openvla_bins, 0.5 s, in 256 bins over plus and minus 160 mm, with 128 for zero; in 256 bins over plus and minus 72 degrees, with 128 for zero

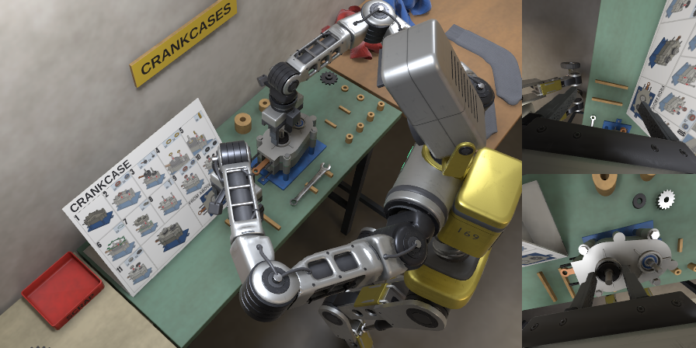R 55 -107 1449, 0 56 83, 65 -63 42, 46. L -53 82 1258, 0 56 83, -75 -54 37, 110. Base. Camera 1282, 0 -56 -83

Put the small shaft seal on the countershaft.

128 118 113 128 125 124 106 128 128 128 128 128 128 255 128 128 128
